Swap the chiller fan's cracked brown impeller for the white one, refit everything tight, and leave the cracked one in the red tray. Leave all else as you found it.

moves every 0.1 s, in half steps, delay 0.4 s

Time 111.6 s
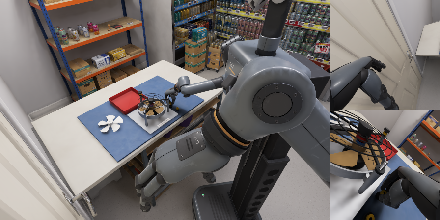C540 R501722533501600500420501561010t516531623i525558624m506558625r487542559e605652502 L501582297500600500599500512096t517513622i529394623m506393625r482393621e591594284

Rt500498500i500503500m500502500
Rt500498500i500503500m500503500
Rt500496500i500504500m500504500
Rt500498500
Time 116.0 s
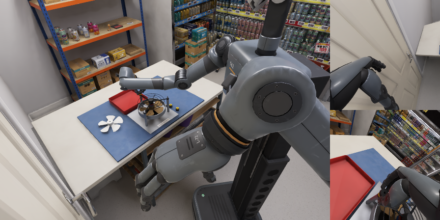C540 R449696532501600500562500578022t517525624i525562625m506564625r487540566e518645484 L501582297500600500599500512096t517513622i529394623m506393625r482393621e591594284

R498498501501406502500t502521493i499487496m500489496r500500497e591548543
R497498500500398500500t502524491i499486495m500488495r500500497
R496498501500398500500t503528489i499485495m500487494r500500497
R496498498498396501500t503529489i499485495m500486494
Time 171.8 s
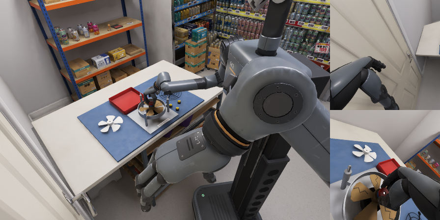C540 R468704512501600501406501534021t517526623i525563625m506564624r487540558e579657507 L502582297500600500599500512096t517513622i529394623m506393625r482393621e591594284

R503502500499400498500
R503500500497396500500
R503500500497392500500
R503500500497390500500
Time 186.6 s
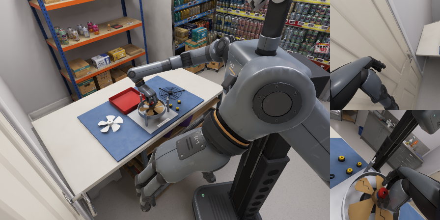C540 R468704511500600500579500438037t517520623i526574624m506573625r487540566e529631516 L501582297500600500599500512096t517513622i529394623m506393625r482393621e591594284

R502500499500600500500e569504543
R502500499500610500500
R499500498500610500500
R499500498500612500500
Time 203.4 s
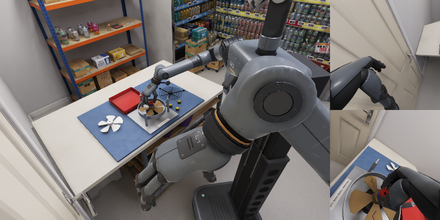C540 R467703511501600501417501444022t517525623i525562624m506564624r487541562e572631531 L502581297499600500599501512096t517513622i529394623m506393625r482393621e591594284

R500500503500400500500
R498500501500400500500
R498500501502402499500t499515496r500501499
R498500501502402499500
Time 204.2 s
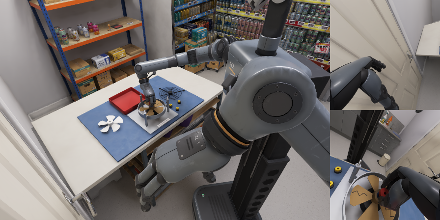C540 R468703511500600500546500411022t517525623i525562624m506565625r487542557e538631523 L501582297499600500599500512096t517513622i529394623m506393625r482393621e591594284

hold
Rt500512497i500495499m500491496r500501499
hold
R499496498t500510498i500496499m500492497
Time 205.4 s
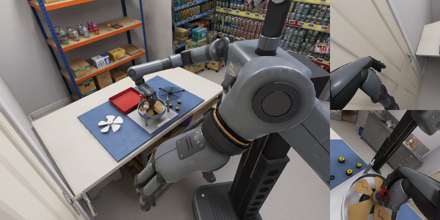C540 R468701510500600500579500439022t516525623i525562625m506565625r486543556e529630517 L501582297500600500599500512096t517513622i529394623m506393625r482393621e591594284

R501488502500502500500e499482511
R500474500500508500500e502470520
R496454490500522500500t500512497i500496499e510472523
R493444477500538500500t500511497e520480525
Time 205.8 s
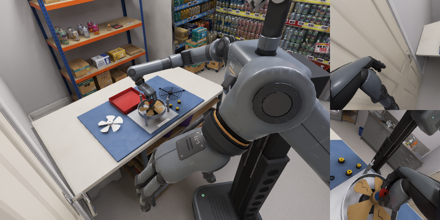C540 R468701511500600500579500439022t516525623i525562625m506565625r486543556e529629518 L501582297500600500599500512096t517513622i529394623m506393625r482393621e591594284

R487452461500558500500t500512497e527488524
R481470445500576500500t501514497m500491497
R472486429500586500500t501515496i500495498m500490496
R467496414500592500500t501516496i500494498e539524511
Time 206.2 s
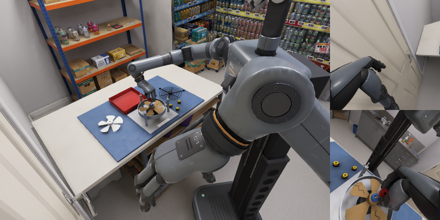C540 R467693509500600500571500430022t516525623i525562625m506565625r486543556e531625521 L501582297500600500599500512096t517513622i529394623m506393625r482393621e591594284

R463502400500594500500e538526507
R460504394500594500500
R461504398498592501500
R464510407500590503500
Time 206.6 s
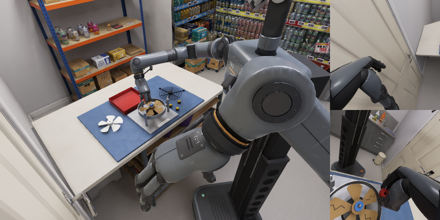C540 R462688497500600501522501402022t516525623i525562624m506565625r486543556e537624526 L501581297500600500599500512096t517513622i529394623m506393625r482393621e591594284

R469526419500592503500e514546480
R473544430500592503500e517574459
R481572451500592503500e528598435
R486596469501592504500
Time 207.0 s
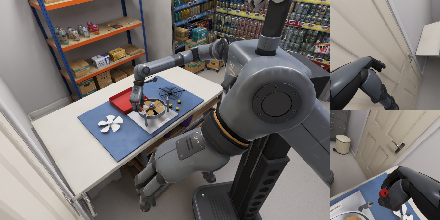C540 R453688476502600501454502411022t516525623i525562624m506565625r486543556e543629526 L501582297500600500599500512096t517513622i529394623m506393625r482393621e591594284

R494608484501590504500
R496602493503582503500
R499592498503572503500
R500576500503558503500
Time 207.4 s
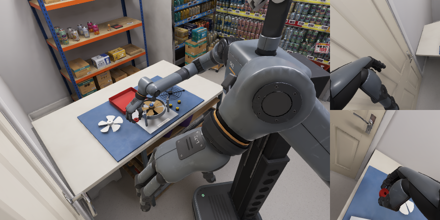C540 R447700464502600499408502460022t516525623i525562624m506565625r486543556e546643518 L501581297500600500599500512096t517513622i529394623m506393625r482393621e591594284

R502558499503540500500
R499542498503522500500t501513497i500496499m500492497
R500528500t500505499i500498500m500497499
R501516502501502502500t500499500i500501500m500501500
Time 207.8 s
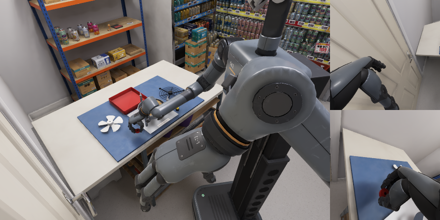C540 R447721462501600499401501517022t516525623i525562624m506565625r486543556e552660497 L501582297500600500599500512096t517513622i529394623m506393625r482393621e591594284

R501508502t500499500m500501500
Rt500498500i500502500m500502500
Rt500498500i500502500m500502500
Rt500495500i501506500m500506500r500499501
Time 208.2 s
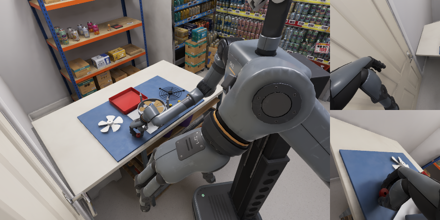C540 R447729462500600500405500531023t516524623i525563625m506566625r486543556e552664489 L501582297500600500599500512096t517513622i529394623m506393625r482393621e591594284

Rt501496500i501508500r500499505
Rt501499500r500499505
R500498500i500504500r500499505
R500490500r500499505
R500480500r500499505
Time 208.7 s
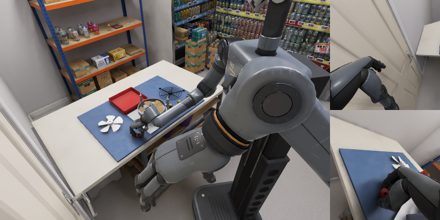C540 R447729462500600500405500531030t516521623i525566624m506569625r486543556e552664488 L501582297500600500599500512096t517513622i529394623m506393625r482393621e591594284

R501466502r500499504e499496514
R501456502
R502436499
R503418500499498498500
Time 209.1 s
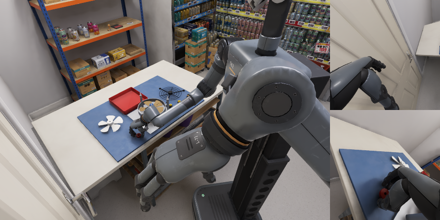C540 R447728462500600500405500531036t516520623i526573625m506573625r487541563e552664488 L501582297500600500599500512096t517513622i529394623m506393625r482393621e591594284

R505398509500496497500
R508390522502496499500t500502500i500498500m500497499
R517398544500496500500i500499500m500498499
R525412568500496500500t501507499i500497500m500496499r500500499e522480555
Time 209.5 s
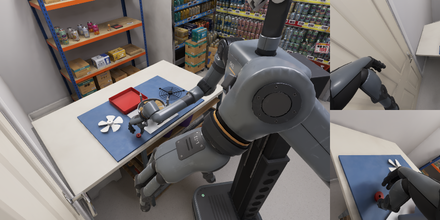C540 R447719462500600500405500531036t516520623i526573625m506573625r487540567e553663491 L501582297500600500599500512096t517513622i529394623m506393625r482393621e591594284

R535440589t500503500m500498500r500499500
R540462603499496498500t500505500i500497500m500498500r500500499
R541484608499496498500t500499501i500499500m500500501r500500501
R541496610500496500500t500503500i500498500m500498500r500501500
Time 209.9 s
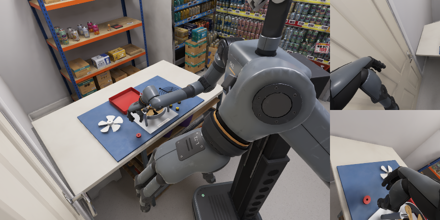C540 R449696467500600500404500529033t517521623i526572625m506571624r487540567e554661497 L501582296500600500599500512096t517513622i529394623m506393625r482393621e591594284

R540506606t500498500i500501500m500501500
R535512594500498500500i500501500m500501500
R525530571
R517546546502498499500
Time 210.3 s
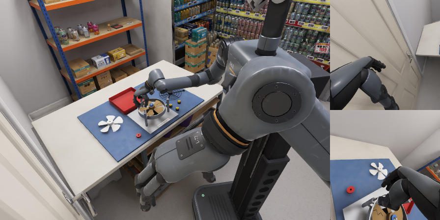C540 R458687489500600499404500527026t517526623i526569625m506569624r487540566e566656509 L501581297500600500599500512096t517513622i529394623m506393625r482393621e591594284

R508546522
R502534509
R500520500
hold
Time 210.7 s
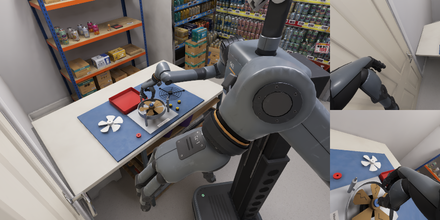C540 R466690509500600499403500525029t517524623i526569625m506570624r487541566e578651515 L501581297500600500599500512096t517513622i529394623m506393625r482393621e591594284

R500500500
hold
hold
hold
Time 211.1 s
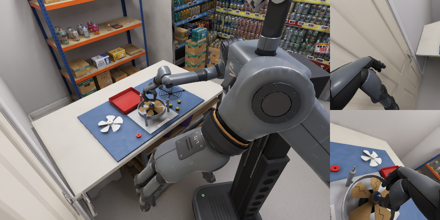C540 R467698512501600500403501524029t517524623i526570625m506570625r487541566e580651515 L501582297500600500599500512096t517513622i529394623m506393625r482393621e591594284

hold
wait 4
R500510500
R503522500
R503534500
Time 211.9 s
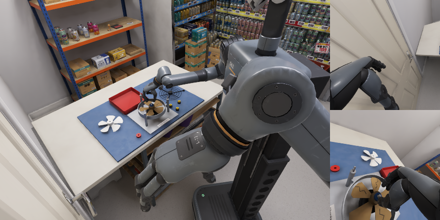C540 R467698512501600500403501524029t517524623i526570625m506570625r487541566e580652515 L501582297500600500599500512096t517513622i529394623m506393625r482393621e591594284

R503540500t500502500i500498500m500497500
R500530500t500505500i500496500m500495500
R500518500i500496500m500495500
Rt500504500i500495500m500495500
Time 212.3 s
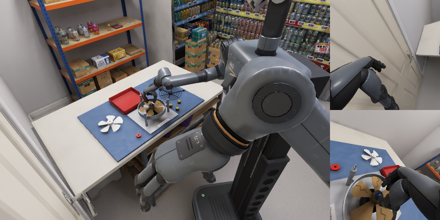C540 R468701512501600500403501524029t517524623i526570625m506570625r487541566e580652514 L501582297500600500599500512096t517513622i529394623m506393625r482393621e591594284

Rt500498500i500495500m500495500
Ri500495500m500501500
Rt500499500i500495500m500501500
Rt500503499i500499499m500498499
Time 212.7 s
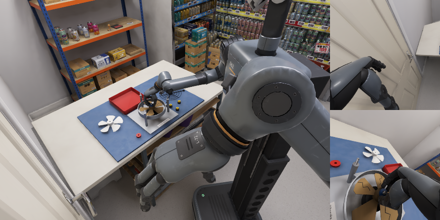C540 R468706512501600500403501524021t517528623i525566625m506565624r487541566e580653512 L501582297500600500599500512096t517513622i529394623m506393625r482393621e591594284

Rt501508499i500498499m500495499r500500498
R501502502t501509498i500497498m500495498r500500497
R501492502m500496499
R500480500i500496499r500500497
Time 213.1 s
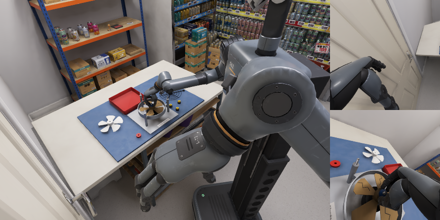C540 R468706512501600500403500524021t517526623i525562625m506565625r487541566e580653512 L501582297500600500599500512096t517513622i529394623m506393625r482393621e591594284

R500468500r500500497
R500460500
R499448493m500496498r500500497e498486515
R494438481e489488515
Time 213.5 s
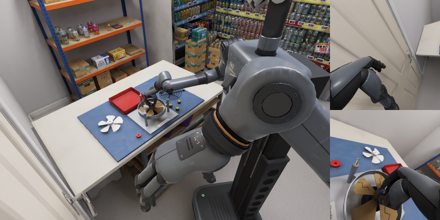C540 R468705512501600500403501524018t517528623i525562624m506563625r487541564e580653512 L501582297500600500599500512096t517513622i529394623m506393625r482393621e591594284

R481438451500502500500e469500501
R469446419500504500500t500507499m500496499r500501498e447514485
R460470397500504500500e435524472
R456492387500504500500
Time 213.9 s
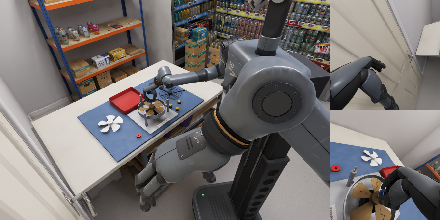C540 R467695511501600500403501524018t517528623i525562624m506563624r487541560e580651515 L501581297500600500599500512096t517513622i529394623m506393625r482393621e591594284

R455508382500504500500r500501499
R456520387500504500500
R460546397500504500500
R466572413
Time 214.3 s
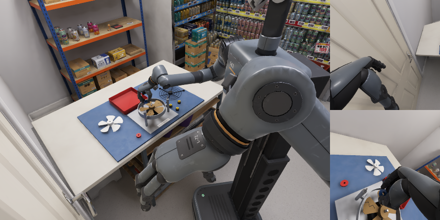C540 R460687493500600500404500527018t517527624i525562624m506562624r487542558e570654512 L501582297500600500599500512096t517513622i529394623m506393625r482393621e591594284

R477590438498502501500
R485598465498504501500e492512470
R494588487
R499570498
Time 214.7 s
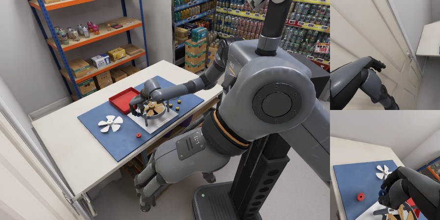C540 R450694469501600500404501530018t517528624i525561624m506562625r486543557e555659500 L501582297500600500599500512096t517513622i529394623m506393625r482393621e591594284

R503550503
R503532503
R501516502
hold
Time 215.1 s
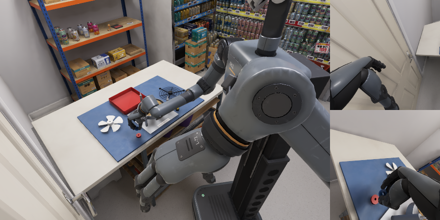C540 R447713462501600500405501531018t517528624i525561624m506562625r486543557e552662493 L501582297500600500599500512096t517513622i529394623m506393625r482393621e591594284

hold
hold
hold
hold
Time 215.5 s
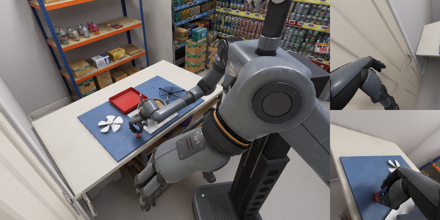C540 R447719462501600500405501531018t517528624i525561624m506562625r486543557e552663491 L501582297500600500599500512096t517513622i529394623m506393625r482393621e591594284

R498498501
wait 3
R501508504500502500500
R501518507
R500522506
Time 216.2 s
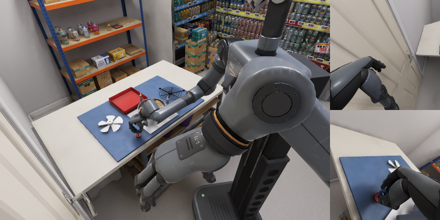C540 R447719462501600500405501531018t517528624i525561624m506562625r486543557e552663491 L501582297500600500599500512096t517513622i529394623m506393625r482393621e591594284

R498520504
R500518503
R501516502t501506499i500498500m500497499
R501512502t500502500i500499500m500499500
R500510500t500499500i500501500m500501500
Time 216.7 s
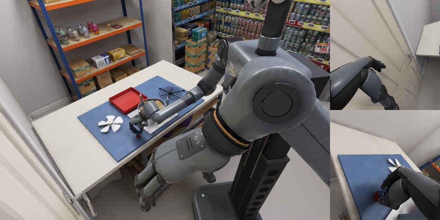C540 R447722463501600500405501532018t517528624i525561624m506562625r486543557e553663491 L501582297500600500599500512096t517513622i529394623m506393625r482393621e591594284

Rt500499500m500501500
Rt500498500i500502500m500502500
Rt500498500i500503500m500503500
Rt500496500i500504500m500504500
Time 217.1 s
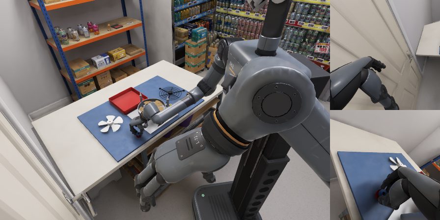C540 R447725464501600500405501532019t517527624i525562625m506563625r486543557e553663490 L501582297500600500599500512096t517513622i529394623m506393625r482393621e591594284

Rt500498500i500505500m500504500r500499503
Rt500500499m500503500r500498506
R500498500t500501500r500498507
R500490500i500501500r500499505
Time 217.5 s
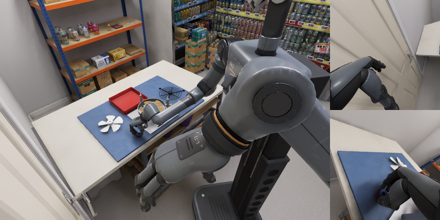C540 R447726463501600500405501532023t516525624i525564625m506565625r486543557e552663490 L501582297500600500599500512096t517513622i529394623m506393625r482393621e591594284

R500478500r500500504
R500468500
R500456500500498500500
R501436502e497490518
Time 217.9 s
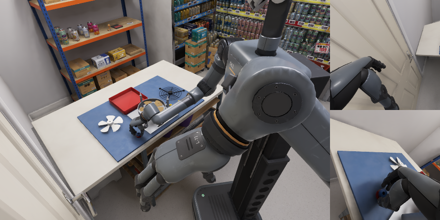C540 R447726463501600500405501532029t517524623i526569625m506569625r487541562e553663490 L501582297500600500599500512096t517513622i529394623m506393625r482393621e591594284

R503418503500498500500e496488522
R506404513500498500500e500488527
R512398532502496499500t500498500i500502500m500502500
R522406555502496499500t500493500i501507500m500507500
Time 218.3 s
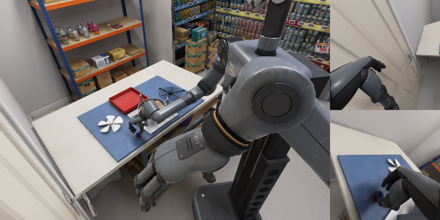C540 R447719463500600500405501531029t517524624i526569625m506569625r487541566e553663491 L501582297500600500599500512096t517513622i529394623m506393625r482393621e591594284

R530424577500496500500
R536454593499496498500
R540474606499496498500
R541490610
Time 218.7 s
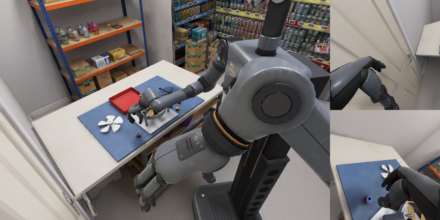C540 R448699467500600500405500530030t516524624i526570625m506570625r487541566e553660498 L501582296500600500599500512096t517513622i529394623m506393625r482393621e591594284

R540500606500498500500
R536516596500496500500
R530532583
R521548561502498499500
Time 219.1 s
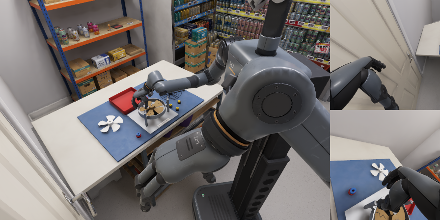C540 R456687486500600499404500527042t516517624i526576625m506576625r487541566e564656509 L501582297500600500599500512096t517513622i529394623m506393625r482393621e591594284

R512554535
R505548514
R501534504
R500518500
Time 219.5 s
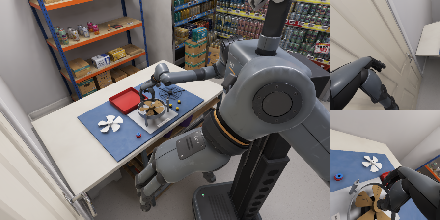C540 R465690507500600499403500525043t516517624i526576625m506576625r487541566e577651515 L501582297500600500599500512096t517513622i529394623m506393625r482393621e591594284

hold
hold
hold
hold
